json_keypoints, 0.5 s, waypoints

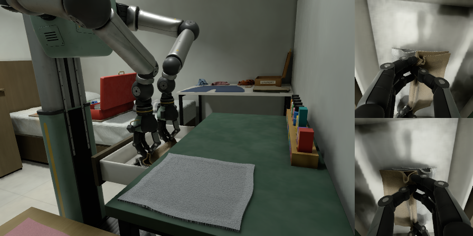R 371 -70 792, 0 0 -100, -100 0 0, 2, tips 0 -6 143, 23 3 144, 0 14 147, -23 4 144. L 375 99 790, -1 0 -100, 100 0 -1, 1, tips 0 6 143, 23 -2 144, 0 -13 148, -23 -4 144. Base. Camera 802 -735 1121, -40 88 -25, 91 40 -5
{"right": {"points": [370.5, -70.1, 912.1, 381.8, -70.1, 792.1, 359.6, -70.1, 792.1], "thumb": [0.0, -6.3, 142.7], "index": [23.0, 3.2, 143.7], "middle": [0.0, 13.6, 147.4], "ring": [-23.0, 3.6, 144.1]}, "left": {"points": [375.5, 99.8, 909.7, 385.2, 99.4, 789.6, 364.2, 99.3, 789.8], "thumb": [0.0, 5.5, 142.6], "index": [23.0, -2.4, 144.2], "middle": [0.0, -13.2, 148.0], "ring": [-23.0, -4.1, 144.5]}, "base": [0.0, 0.0, 0.000]}

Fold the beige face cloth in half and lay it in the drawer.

{"right": {"points": [345.6, -70.1, 899.9, 355.7, -70.1, 779.9, 335.7, -70.1, 779.9], "thumb": [0.0, 2.1, 138.7], "index": [23.0, 2.8, 143.6], "middle": [0.0, 1.8, 143.1], "ring": [-23.0, 2.0, 143.0]}, "left": {"points": [350.6, 99.6, 898.1, 359.8, 99.2, 778.0, 339.8, 99.1, 778.2], "thumb": [0.0, -3.8, 137.8], "index": [23.0, -2.0, 143.7], "middle": [0.0, -1.8, 143.6], "ring": [-23.0, -1.7, 143.4]}, "base": [0.0, 0.1, 0.000]}
